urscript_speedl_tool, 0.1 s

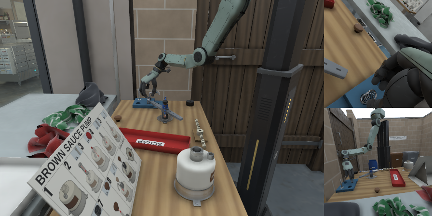R -87 444 1335, 1 100 0, -92 0 -39, 30, tips 19 32 149, 31 81 150, 8 81 150, -14 48 79. Base. Camera 531, 0 38 93, 100 -1 0

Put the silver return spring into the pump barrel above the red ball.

speedl(in_tool([0.003, 0.008, 0.061, -0.02, -0.07, -0.09]), a=5)
rq_move(206)
set_thumb([0.000, 0.030, 0.000])
set_index([0.000, -0.030, 0.000])
set_middle([0.000, -0.040, 0.000])
set_ring([0.000, 0.000, 0.000])
set_base([0.000, 0.000, 0.00])
